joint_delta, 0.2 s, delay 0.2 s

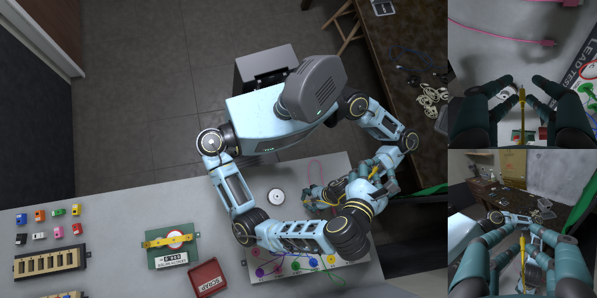R joints 84 -5 -29 87 109 -92 71, 304 127 559, -45 79 -42, 87 50 0, 23, tips 19 -20 131, 19 19 131, -19 11 131, -19 -10 130. L joints 51 49 -68 131 -111 84 75, 336 85 98, 0 -25 -97, 100 0 0, 28, tips 19 22 131, 19 -22 131, -19 -13 131, -19 13 131. Torso joints 728. Base. Camera 293 -269 1209, -23 8 -97, 30 95 0

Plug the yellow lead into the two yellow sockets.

R500500500500500500500499i500500500m500485493r500516493 L500500500500500500500499t500499500i500499500m500491500r500509500 B500500500
